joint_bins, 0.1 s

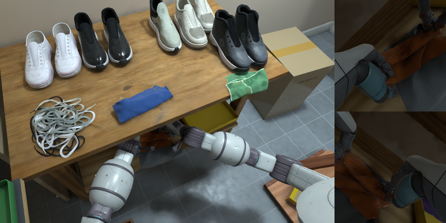R joints 78 15 -49 95 -2 -66 46, 880 61 401, 27 4 -96, 95 13 27, 0, tips 21 46 154, 33 62 155, 6 59 154. L joints 97 50 -67 94 51 -56 28, 857 258 385, -10 3 -99, -95 28 11, 28, tips 22 -34 153, 30 -82 155, 6 -82 154. Torso joints 89. Base. Camera 342 345 1495, 50 -25 -83, -43 -90 1

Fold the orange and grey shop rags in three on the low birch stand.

128 128 128 128 128 128 128 0 128 128 128 128 128 128 128 128 128 127 129 128 130 127 128 130 62 128 128 128 128 128 128 128 128 128 128 128 128 128
